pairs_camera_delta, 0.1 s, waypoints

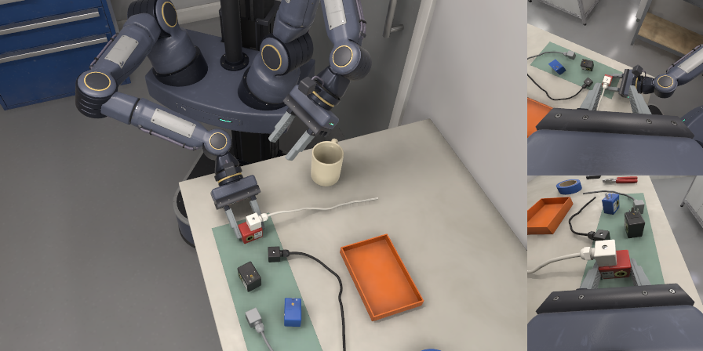R -34 130 1201, 36 93 -9, -91 33 -24, 50. L 42 -64 1061, -59 73 34, -58 -68 45, 50. Camera 1048, -2 -61 -79

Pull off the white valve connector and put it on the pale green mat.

R: position x=+0 y=-3 z=-3 rotation rx=-0.2 ry=-0.3 rz=-0.5 grip=-10 | L: position x=+0 y=+0 z=+0 rotation rx=-0.2 ry=-0.3 rz=-0.5
